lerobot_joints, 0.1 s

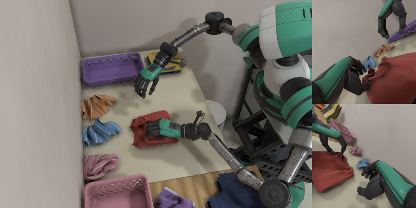R joints 78 74 -67 114 81 -33 2, 580 -205 864, 27 20 -94, 75 57 34, 35, tips 15 22 124, 21 72 125, 4 72 125, -12 72 121, -28 74 110. L joints 60 39 -70 115 -11 -47 70, 586 -9 815, 58 -26 -78, -70 33 -63, 30, tips 15 -24 124, 21 -70 125, 4 -69 125, -13 -70 122, -28 -72 110. Torso joints 149. Base. Camera 734 790 1772, -14 -71 -69, -98 19 0
{"right_j1.pos": 77.5, "right_j2.pos": 74.2, "right_j3.pos": -66.9, "right_j4.pos": 113.6, "right_j5.pos": 80.7, "right_j6.pos": -33.4, "right_j7.pos": 1.6, "right_grip.pos": 36, "right_thumb_x.pos": 15.1, "right_thumb_y.pos": 22.0, "right_thumb_z.pos": 124.2, "right_index_x.pos": 21.0, "right_index_y.pos": 71.8, "right_index_z.pos": 125.3, "right_middle_x.pos": 4.1, "right_middle_y.pos": 71.6, "right_middle_z.pos": 125.1, "right_ring_x.pos": -12.5, "right_ring_y.pos": 72.4, "right_ring_z.pos": 121.4, "right_little_x.pos": -28.0, "right_little_y.pos": 74.1, "right_little_z.pos": 109.6, "left_j1.pos": 60.3, "left_j2.pos": 39.5, "left_j3.pos": -69.8, "left_j4.pos": 115.4, "left_j5.pos": -10.5, "left_j6.pos": -47.2, "left_j7.pos": 69.6, "left_grip.pos": 31, "left_thumb_x.pos": 15.1, "left_thumb_y.pos": -24.4, "left_thumb_z.pos": 124.1, "left_index_x.pos": 20.9, "left_index_y.pos": -69.6, "left_index_z.pos": 125.2, "left_middle_x.pos": 4.0, "left_middle_y.pos": -69.3, "left_middle_z.pos": 125.3, "left_ring_x.pos": -12.6, "left_ring_y.pos": -70.3, "left_ring_z.pos": 121.8, "left_little_x.pos": -28.0, "left_little_y.pos": -71.9, "left_little_z.pos": 109.6, "t1.pos": 148.6, "forward.pos": 0.0, "left.pos": 0.0, "turn_left.pos": 0.0}

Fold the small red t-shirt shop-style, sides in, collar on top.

{"right_j1.pos": 77.5, "right_j2.pos": 74.2, "right_j3.pos": -66.9, "right_j4.pos": 113.6, "right_j5.pos": 80.7, "right_j6.pos": -33.4, "right_j7.pos": 1.6, "right_grip.pos": 36, "right_thumb_x.pos": 15.2, "right_thumb_y.pos": 22.1, "right_thumb_z.pos": 124.2, "right_index_x.pos": 20.9, "right_index_y.pos": 71.1, "right_index_z.pos": 125.3, "right_middle_x.pos": 4.0, "right_middle_y.pos": 71.5, "right_middle_z.pos": 125.2, "right_ring_x.pos": -12.5, "right_ring_y.pos": 72.8, "right_ring_z.pos": 121.5, "right_little_x.pos": -27.9, "right_little_y.pos": 74.0, "right_little_z.pos": 109.6, "left_j1.pos": 60.5, "left_j2.pos": 39.0, "left_j3.pos": -69.7, "left_j4.pos": 114.4, "left_j5.pos": -10.2, "left_j6.pos": -46.7, "left_j7.pos": 69.4, "left_grip.pos": 31, "left_thumb_x.pos": 15.3, "left_thumb_y.pos": -24.6, "left_thumb_z.pos": 123.9, "left_index_x.pos": 20.8, "left_index_y.pos": -69.7, "left_index_z.pos": 124.9, "left_middle_x.pos": 4.0, "left_middle_y.pos": -69.3, "left_middle_z.pos": 125.3, "left_ring_x.pos": -12.6, "left_ring_y.pos": -70.3, "left_ring_z.pos": 121.8, "left_little_x.pos": -27.9, "left_little_y.pos": -71.8, "left_little_z.pos": 109.6, "t1.pos": 148.6, "forward.pos": 0.0, "left.pos": 0.0, "turn_left.pos": 0.0}
